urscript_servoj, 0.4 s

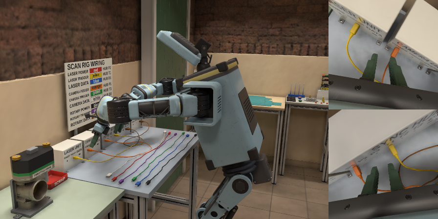R joints 110 6 -99 77 -116 81 -86, 594 -7 914, 40 -13 -91, -31 -95 0, 22. L joints 110 43 -99 99 -119 75 -100, 593 247 916, 41 13 -90, 31 -95 0, 26. Torso joints 440. Base. Camera -290 1531 1454, 35 -91 -23, -93 -36 1
servoj([1.9178, 0.1065, -1.7246, 1.3523, -2.0265, 1.4163, -1.5070]) # right
rq_move(205) # right
servoj([1.9231, 0.7465, -1.7197, 1.7284, -2.0727, 1.3005, -1.7381]) # left
rq_move(195) # left
set_torso([0.440])
set_base([0.000, 0.000, 0.0000])

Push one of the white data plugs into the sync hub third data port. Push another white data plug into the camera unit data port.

servoj([1.9234, 0.3234, -1.7333, 1.6273, -2.0291, 1.5616, -1.1750]) # right
rq_move(197) # right
servoj([1.9145, 0.7999, -1.7137, 1.8421, -2.0951, 1.4747, -1.4022]) # left
set_base([0.000, 0.000, 0.0001])
